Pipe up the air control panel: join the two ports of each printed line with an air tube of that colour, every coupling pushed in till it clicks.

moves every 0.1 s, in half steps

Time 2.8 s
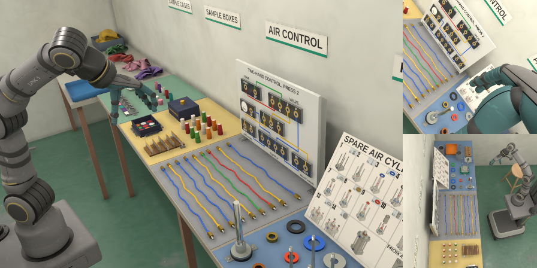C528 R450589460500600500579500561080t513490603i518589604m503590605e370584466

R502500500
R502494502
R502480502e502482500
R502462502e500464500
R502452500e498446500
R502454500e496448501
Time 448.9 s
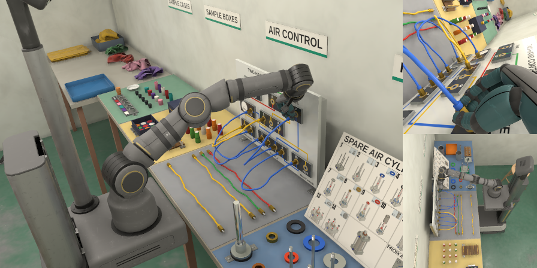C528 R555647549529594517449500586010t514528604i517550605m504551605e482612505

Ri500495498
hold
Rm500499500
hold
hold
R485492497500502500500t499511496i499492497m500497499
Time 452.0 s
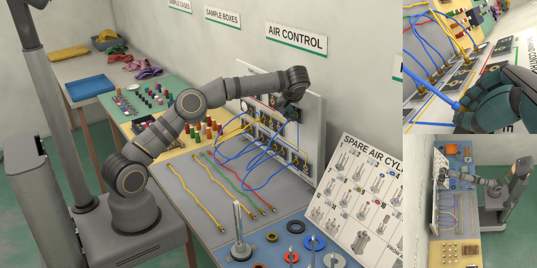C528 R555648550530594515455500589010t513528604i517550605m504551605e479610507

R501488496t500506498i500496499
R500488498
R498488500i500497499
R498490500i500496498
Rt500507498i500495498
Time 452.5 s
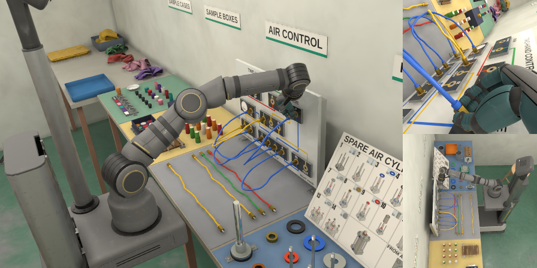C528 R555646550530594515455500589010t513528604i518550605m504551605e479609506

Rt500508498m500497499
hold
R502498500i499495499
hold
hold
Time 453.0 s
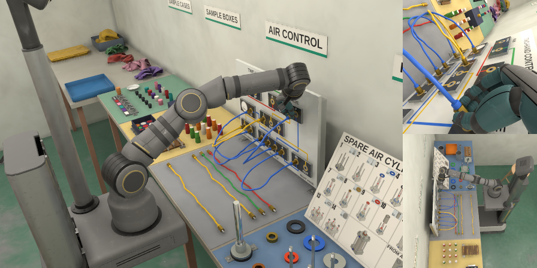C528 R555646550530594515455500589010t514528604i517550605m504551605e479609506

R502496500
R502494500t500516494i500490496m500495497
R504494501t502526488i499483492m500491495
R506496501t503532483i499479489m500489494
R509496502
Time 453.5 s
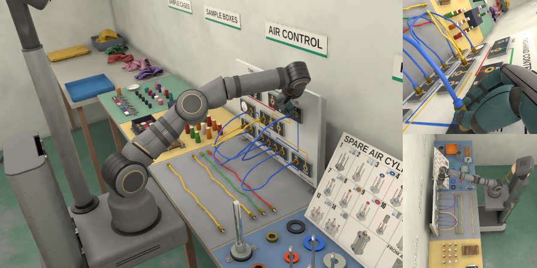C528 R555645550530594515455500589006t514530604i516550605m503549603e480610506

R511498502t502530484i501478490m501492497
hold
R509500502i499477489
R509502502
R509502502
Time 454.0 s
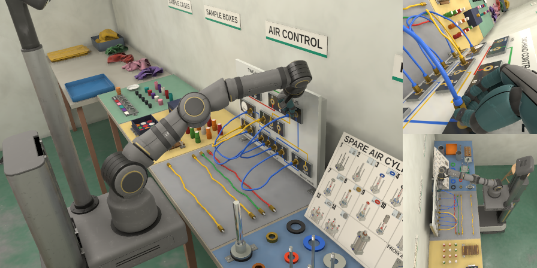C528 R556645551530594515455500589006t516531603i517551606m504549604e482612505

Rt499528486i499476488m500491496
R510502500
hold
hold
hold
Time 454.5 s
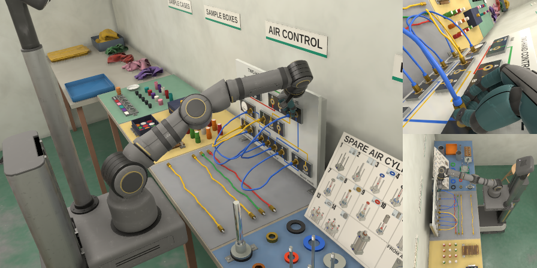C528 R557645551530594515455500589006t515531604i518551606m504549605e483613504

R506502501
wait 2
Rt498527486i498477488
R504502499t498514495i499488496m500496498
R500502498t500499500i499500500m500501500
Ri499501500
R500502498t500499500i500502500m500502500
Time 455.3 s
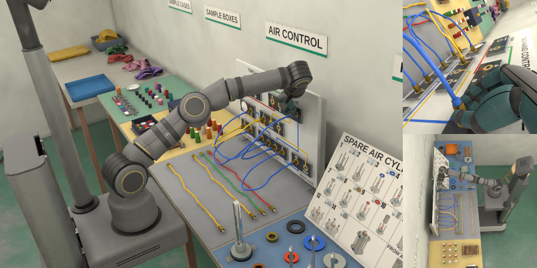C528 R557645551530594515455500589010t516529604i518553606m504550604e482612505

R500502498t500499499i500502499m500503500
R500500498502500498500t500497499i500503499m500504500
R495500497507500486500t499493500i500504499m500505500
R493502495515500474500t498494501i500503500m500504501
R486504493520500461500
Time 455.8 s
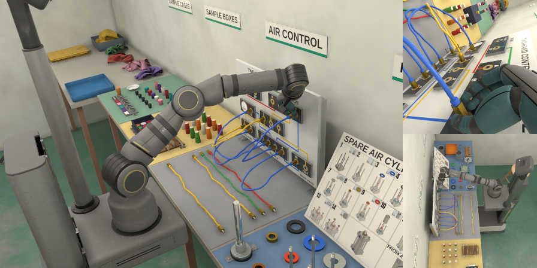C528 R556646550538590520455499589020t514523604i518557605m504556605e477607507

R481508490525500452500t498498501
R479510488525500446500i500499500
R479512488527500445500t499500500
R481512490525500446500
R484512491525500446500
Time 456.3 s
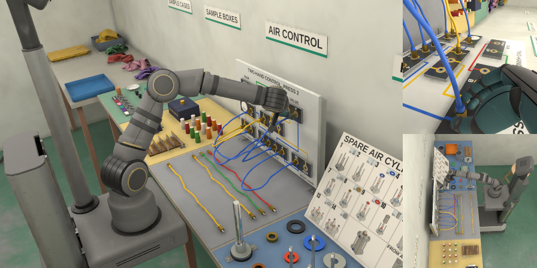C528 R554646549567565535454499589021t513522605i518556605m504556605e462592506

R486512491525500446500
R488512492527500445500e483484489
R490510492527500445500e493496497
R490510492527500445500e503506505
R492508493524502450500
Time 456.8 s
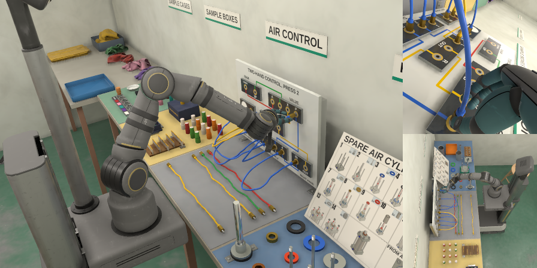C528 R552647548584532544454499589021t513522604i518556605m504556605e459589504

R494506493520502457500
R497502496512502471500
hold
R500500500
hold
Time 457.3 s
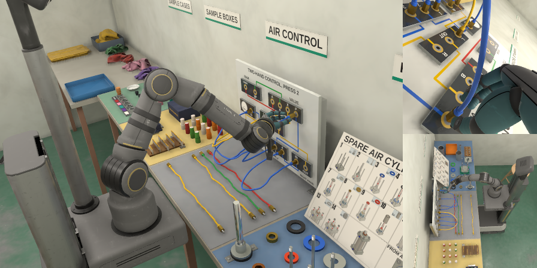C528 R551648548589511545455500589021t513522604i518556605m504556605e461591505

hold
R500504498500498500500t500505500i500496500m500495500
R500506498
Ri500496500m500495500
Rt500505500i500496500m500495500
Rt500504500i500496500m499496500
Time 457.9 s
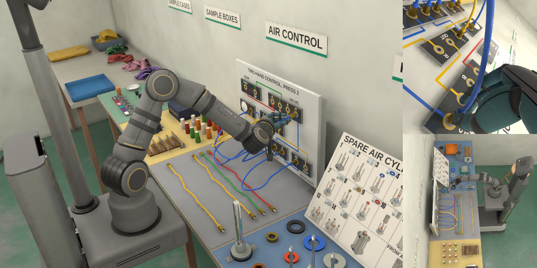C528 R551648548588511546454500589011t513527605i518552605m504551606e461591506

Rt500504500i500496500
R502498500t500506498i499496499m500497499
R504498499t500501500i500498500m500499500
R508496498t500507498i500496499m500497499
R512496499t501515494i499491496m500495497
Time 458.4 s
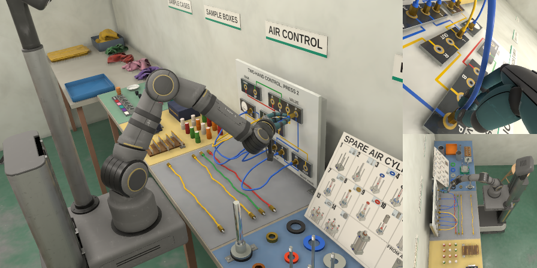C528 R551648548588511546454500589002t513532604i518547605m503547605e461591506

R516496501t501515494i499490496m500494497
R519496504t500508497i499494498m501497499
R522498506t499503499i500497499m501499500
R526498507
R528498508t500505499i500496499
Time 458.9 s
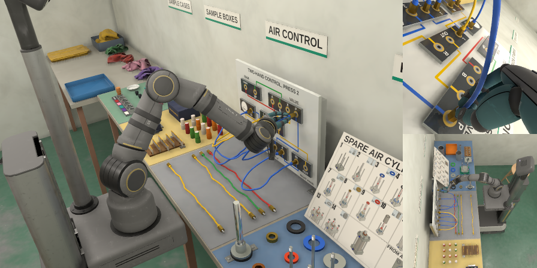C528 R552648548588511546453500589001t514534603i518547604m504546605e462592506

R529500510t499504499i500497499
hold
R522502508
hold
Rt500506498i499496499m500497499
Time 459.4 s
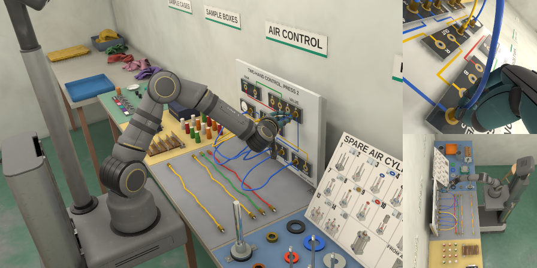C528 R554647548588511546454500589001t514533604i518547604m504547605e463593506

Rt500508498
R517500505t500510497i499494499
R515500501t500510497
R508500498t500504498i500499499m500502501
R501500496t500496500i500505500m500507502
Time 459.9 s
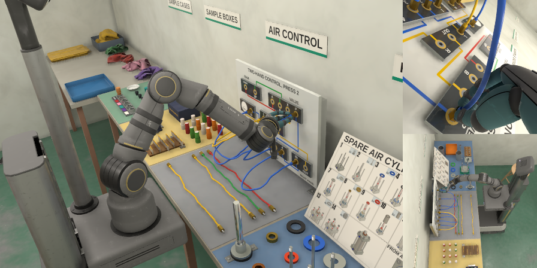C528 R554648549588510546454500589004t513531604i518548605m504547604e463593506

R496500493t499491500i500509500m500510501
R490500492t499490500i500508500m500511501
R486500491m500509501
R484498491t500497500m500503500
R486500491
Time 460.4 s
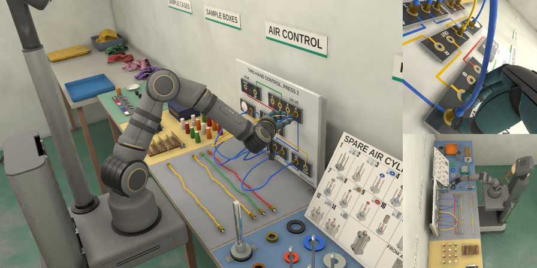C528 R552648547588511546454500589023t512522604i518557605m504558605e462591505

R491500494i500499500m500498500
R495500495m500499500
hold
hold
hold
R484484493492500512500
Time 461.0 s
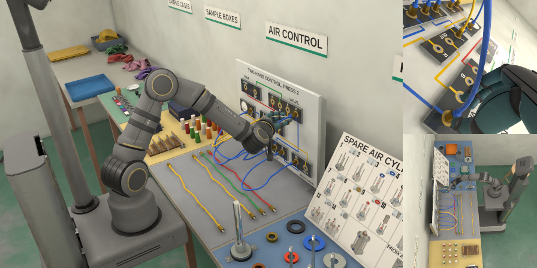C528 R551648546588511546454500589022t513522604i518556605m504557605e461591505

R468470484485500528500
R448456474479502545500
R440454466477506556500
R439458464478512562500
R445466461479518564500
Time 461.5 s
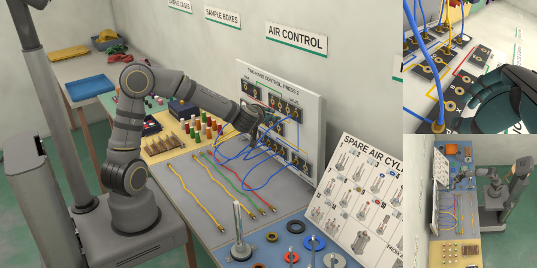C528 R540641541581545539458498590022t513522604i518556605m504557605e448580494

R449474462481524565500
R453480463483528565500
R456484464483530565500
R458488464483530565500
R461494461485532564500
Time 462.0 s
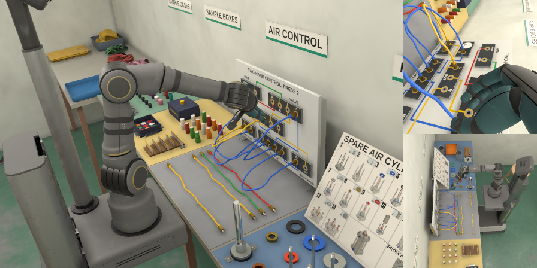C528 R530638533558580518477495597022t513522604i518556605m504557605e439576481

R463502461487536564500
R465516462490540559500
R469536461494546557500
R478562462498552547500
R486586462502558540500
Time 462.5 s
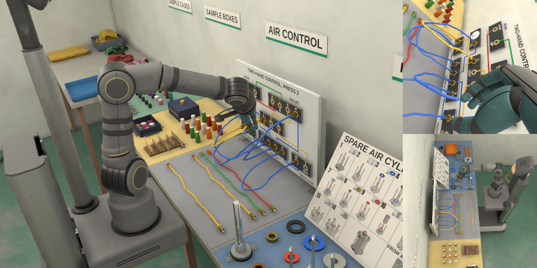C528 R522645524525597501509497600022t513522604i518556605m504557605e439576479

R493606465505564532500
R497620468508566527500
R499626467507568523500
R501632465508568519500e533512560
R496634464506570517500
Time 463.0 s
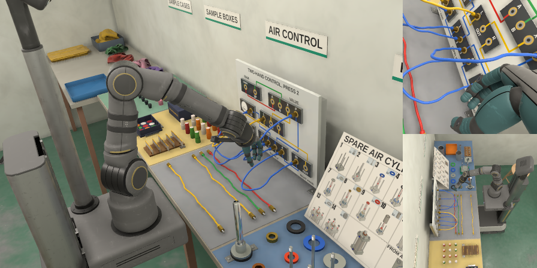C528 R521670518506600499554498584022t513522604i518556605m504557605e443577486

R492638463505570513500
R484638463504568509500
R476634462503562505500
R472616465501552504500e539546580
R477590470500542502500
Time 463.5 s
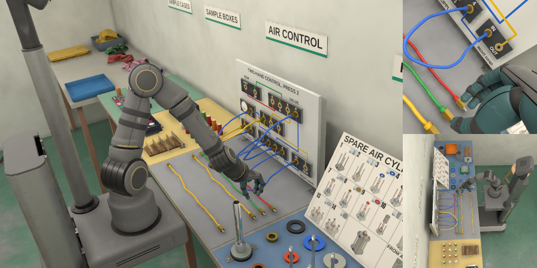C528 R516696511499600500584501554022t513522604i518556605m504557605e452584501

R486554482500528500500
R496526491
hold
hold
hold
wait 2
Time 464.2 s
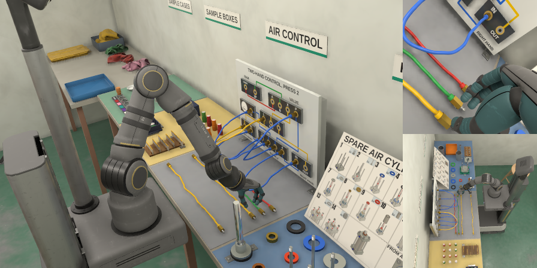C528 R515701509500600500589500546022t513522604i518556605m504557605e454588508

R500518500503500504500
R500538500504500507500
R498556498504500509500
R498562498504500507500
R498554498
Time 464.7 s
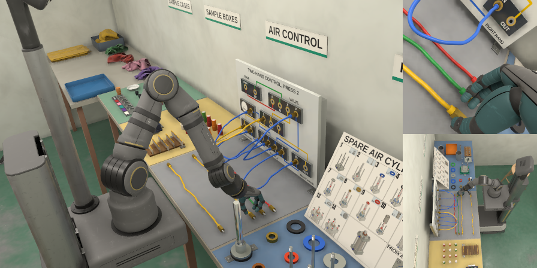C528 R515710509495600502589503546022t513522604i518556605m504557605e460594511

R498544500
R500526500
hold
Ri500501501m500501501
hold
Ri499502501
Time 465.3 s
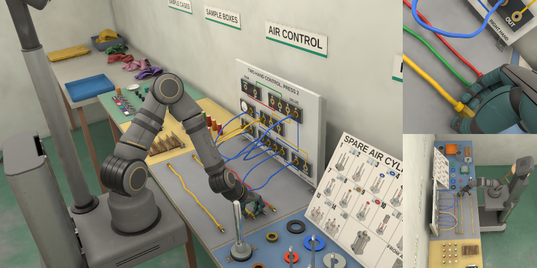C528 R515713509496600503589502546021t513522604i518555605m504555604e463598514

Rm500502502
Rt500505500i500496500m500497501
R499508496
Ri500496500m500496500
Rt500504500i500495500m500496500
Rt500504500m500496500
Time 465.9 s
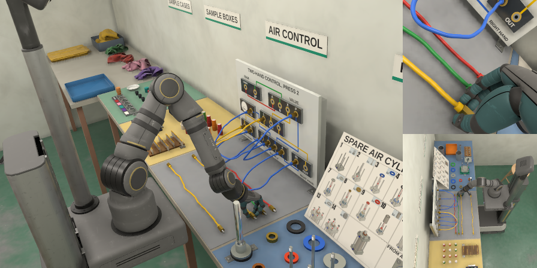C528 R515713509496600503589502546014t513526604i518553606m503553605e463598514

Rt500499500m500498500
Rt500506498i499495498
Rt501513495i499490496m500497498
Rt502519493i499487495m500495498
Rt502516494
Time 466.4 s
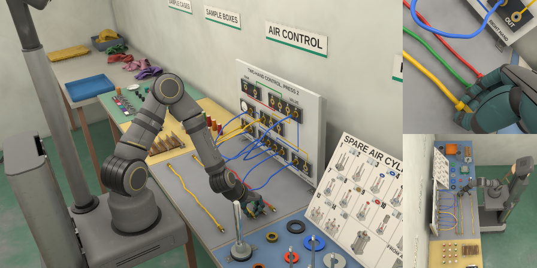C528 R515713509496600503589502546010t513530603i518552605m503552605e463598514

Rt501514495m500494498
hold
hold
R497484496t501514495m501494498
R500460500496494503500
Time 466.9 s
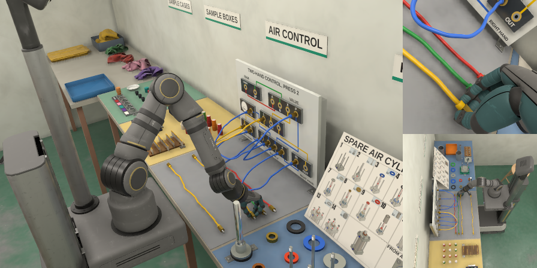C528 R515713509496600503589503546009t513530603i518551605m503552605e462598514

R513442512495480503500e475452460
R525438523490462502500t500510497i499492498m500497499e479456457
R533448532486448503500e491474469
R538456533484442501500
R538464533484440501500
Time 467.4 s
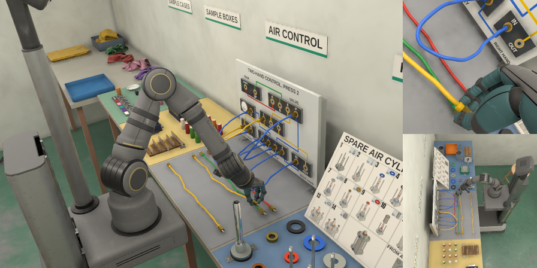C528 R519703513495600495575508566009t512529604i517550605m503551604e459591507

R538470535484440501500
R538474535484440499500
R538474535484440499500
R536474535485440497500
R536474535485440495500t501512496i500492497m500497499
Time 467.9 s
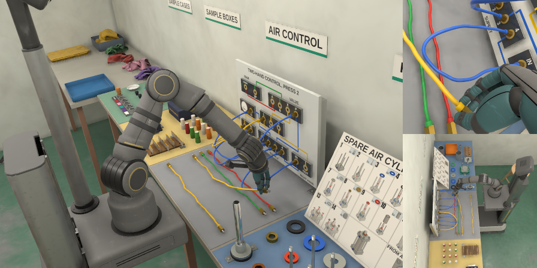C528 R527697520500598482541517590009t512529604i517550605m503551604e461593509

R536474535484440493500t501514495i500491496m500496498
R536474535484440493500t501511496i500493497m500497499
R538474535484440491500
R538476535486440491500t501512496
R542480536486440491500t501514495i499491497m500496499
